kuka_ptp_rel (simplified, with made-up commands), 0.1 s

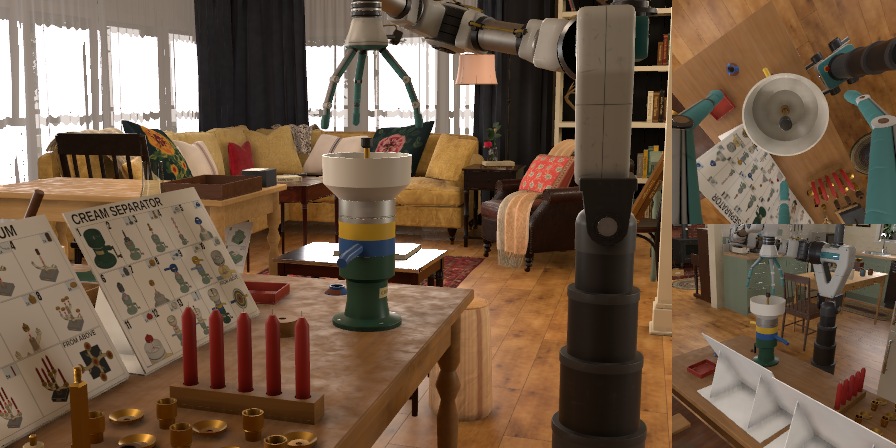R joints 102 40 -82 103 -78 103 129, 452 -105 397, 0 0 -100, -43 90 0, 175, tips 0 -104 195, 90 52 195, -91 53 195. Torso joints 407. Base. Camera 63 1535 457, 26 -95 -15, -96 -26 -1

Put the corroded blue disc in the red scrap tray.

GRIP(174.8)
